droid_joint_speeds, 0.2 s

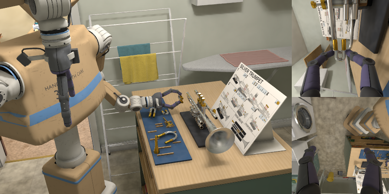R joints 163 26 -125 105 -83 61 27, 297 -259 480, 0 0 -100, -57 82 0, 126, tips 0 -74 146, 0 74 147. L joints -35 20 0 94 45 13 34, 290 560 104, 83 55 1, 0 1 -100, 29, tips 0 22 146, 0 -24 146. Torso joints 629. Base. Camera 728 -716 784, -40 80 -44, 91 42 -6

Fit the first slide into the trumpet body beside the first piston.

[0.00, 0.00, 0.00, 0.01, 0.00, 0.00, 0.00, 0.00, 0.000, 0.000, 0.000, 0.000, 0.000, 0.000, 0.05, -0.03, -0.02, -0.07, 0.01, 0.05, 0.00, 0.89, 0.000, 0.000, 0.000, 0.000, 0.000, 0.000, 0.000, 0.000, 0.000, 0.00]
